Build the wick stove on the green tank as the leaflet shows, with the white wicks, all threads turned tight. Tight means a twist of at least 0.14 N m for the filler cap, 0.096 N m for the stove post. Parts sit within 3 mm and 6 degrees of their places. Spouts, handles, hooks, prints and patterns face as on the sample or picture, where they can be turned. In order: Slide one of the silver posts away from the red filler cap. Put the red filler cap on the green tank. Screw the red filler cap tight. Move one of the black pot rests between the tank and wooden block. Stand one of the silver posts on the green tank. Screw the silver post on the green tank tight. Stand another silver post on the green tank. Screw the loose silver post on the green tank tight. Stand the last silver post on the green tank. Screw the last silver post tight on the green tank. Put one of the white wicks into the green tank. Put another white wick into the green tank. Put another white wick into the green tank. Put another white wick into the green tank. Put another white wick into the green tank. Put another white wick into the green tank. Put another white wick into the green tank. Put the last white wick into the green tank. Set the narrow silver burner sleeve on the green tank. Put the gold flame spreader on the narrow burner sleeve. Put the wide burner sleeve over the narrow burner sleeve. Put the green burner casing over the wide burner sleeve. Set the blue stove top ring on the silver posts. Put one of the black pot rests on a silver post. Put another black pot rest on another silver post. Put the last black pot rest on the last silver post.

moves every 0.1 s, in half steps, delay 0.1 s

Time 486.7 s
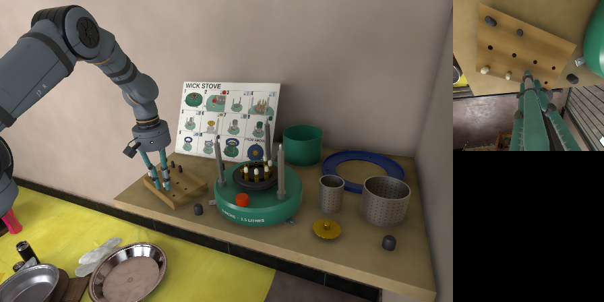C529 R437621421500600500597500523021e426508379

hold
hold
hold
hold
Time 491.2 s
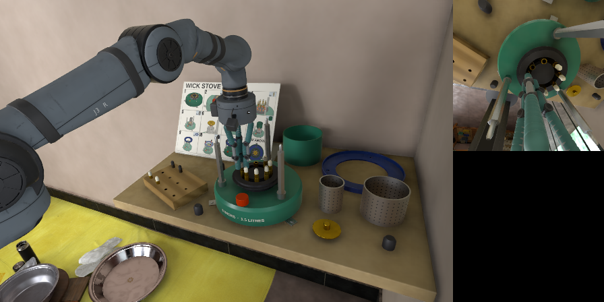C529 R499604413500600500583500555010e466519366

R500508500498500502510
R500508500498500502508
hold
hold
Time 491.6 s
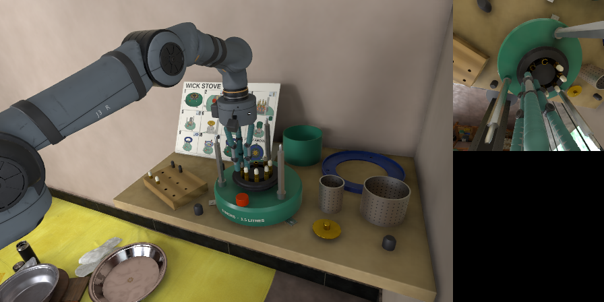C529 R499605413499600499583501555019e466520367

R500488500
R500470500
R499462504502500500509
R497466506
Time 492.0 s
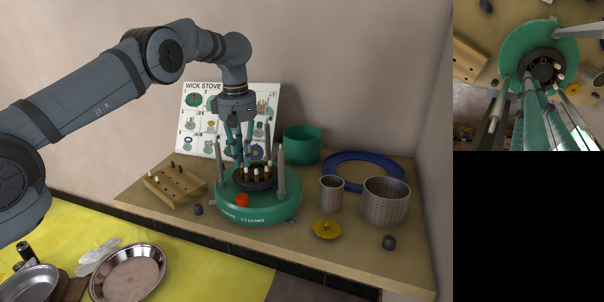C529 R499601413499600499583501555019e466519366

R491476521506496499500
R480488544512488498500
R460498559519482497500
R441506565521478497500
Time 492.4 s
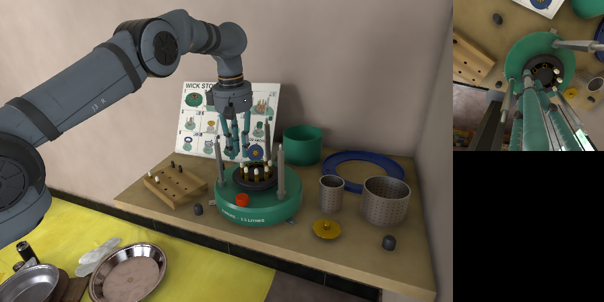C529 R495597421500600508579495561028e462514367

R420510556520474499500
R406512540516474500500e445450507
R398514522510476501500
R392516507506476503500
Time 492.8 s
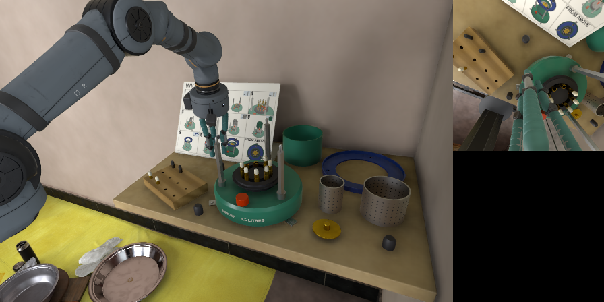C529 R476600430498598519566487574028e451505368

R391518497503478505500
R394520492501482506500
R394526492499484506500
R396530494497484506500
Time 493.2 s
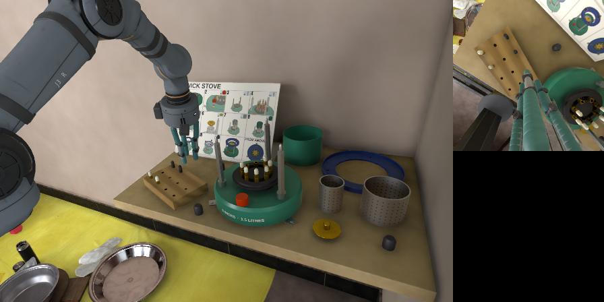C529 R456604430493598521557487581028e443499369

R399534498499486506500
R405536503501488504500
R420532507501490504500
R442526508500492502500
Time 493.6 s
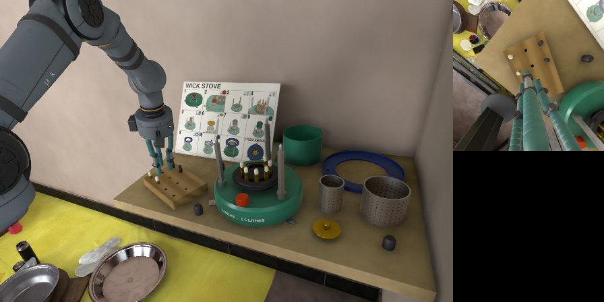C529 R434611430488597520548489587028e433499373

R469516508
hold
R498500500
hold
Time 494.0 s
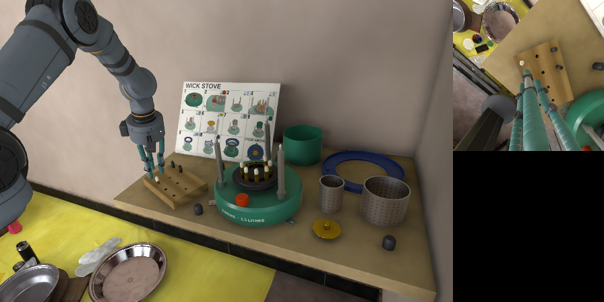C529 R429614431487597519546489588027e429502375

hold
hold
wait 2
R500514502502500500500
R500528502502498500500
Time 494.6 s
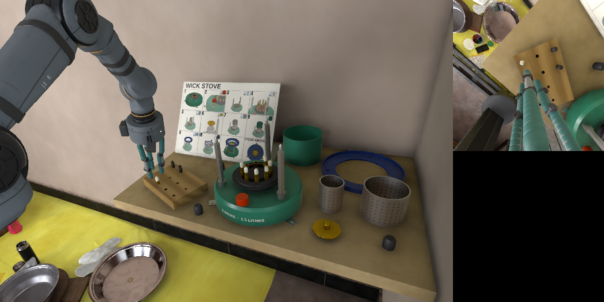C529 R429614431487597519546489588028e429502375

R500532502
R499526504
R500514502
hold
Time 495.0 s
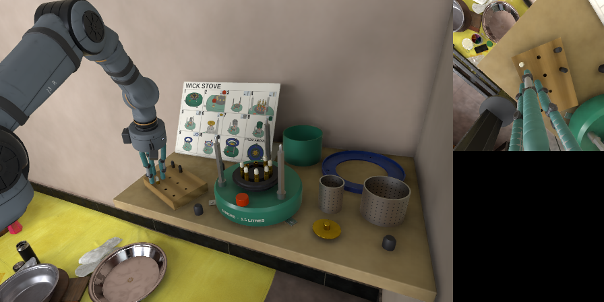C529 R428620432486597520545489588028e429506377

R500500500
R500500500500500500480
hold
hold
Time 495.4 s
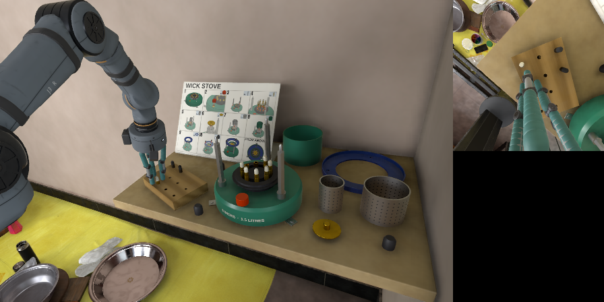C529 R428620432486597520545489588023e429506377

hold
hold
hold
R500496502
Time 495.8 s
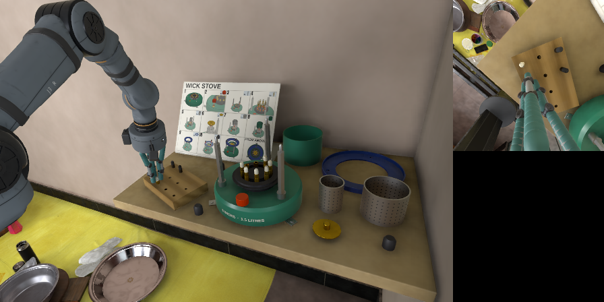C529 R428620432486597520545489588014e429506377

R500480502
R500464500
R502460498
R506462499500502500500
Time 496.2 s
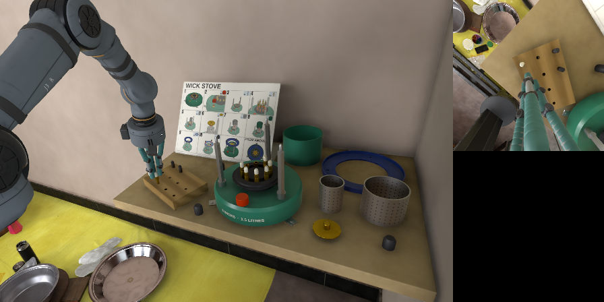C529 R428614432486597520545488588013e429502375

R527468498498506500500
R549474495498510502500
R575476494498516502500
R592474494498520500500
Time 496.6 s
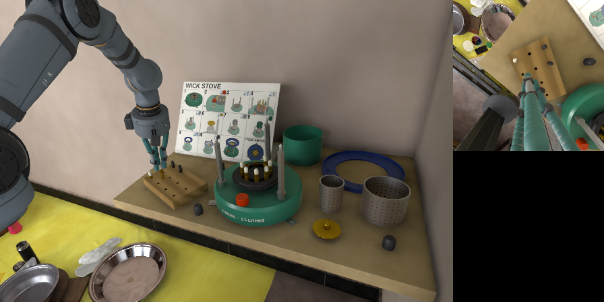C529 R436609431487597520550489586013e432499373

R600474495498522500500
R602474496500520500500
R604474496500520500500
R602472496500522498500
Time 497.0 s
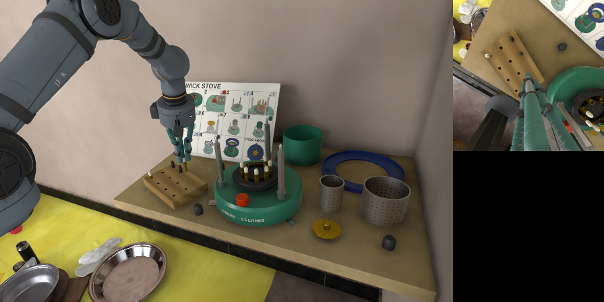C529 R457603430490597521563490577013e443499369

R602472496500522498500
R600472495500520498500
R602478490502520498500
R603482484502520498500
